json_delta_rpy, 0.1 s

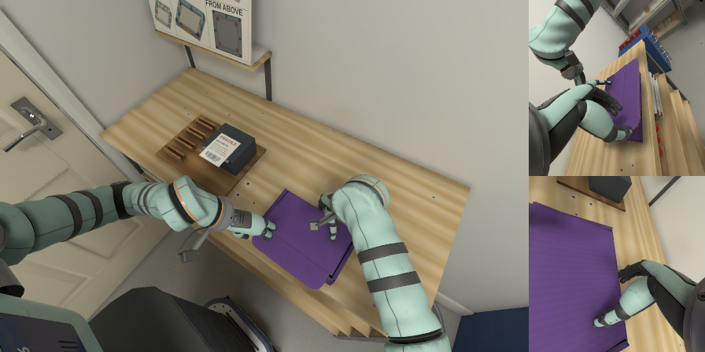R 534 -62 64, -18 -21 -96, 62 73 -28, 75, tips 13 -4 105, 18 84 105, 3 84 105. L 382 29 113, 10 3 -99, -68 73 -5, 31, tips 13 -18 104, 17 -61 105, 3 -61 105. Base. Camera 281 -133 646, 36 40 -84, 68 -73 -6

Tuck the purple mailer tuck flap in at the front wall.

{"right": {"grip": 0.75}, "left": {"position": {"x": -1.1, "y": -5.9, "z": -2.7}, "rotation": {"roll": 0.4, "pitch": -0.5, "yaw": -3.8}}}
